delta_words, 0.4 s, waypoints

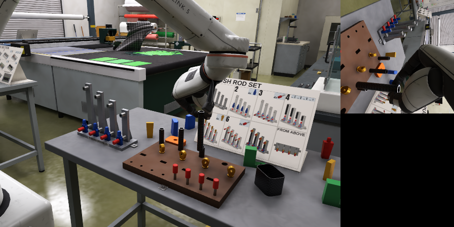R 101 271 776, 37 76 54, -83 1 56, 5, tips 21 46 176, 23 81 178, 9 64 89, -15 61 80, -31 59 72. Base. Camera 462, 1 33 94, 100 -2 0

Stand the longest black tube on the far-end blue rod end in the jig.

R left 141 up 2 away 59 ccw 1 tipleft 1 close 5t502514496i502486495m500499500r500500500l501500500 B500500500
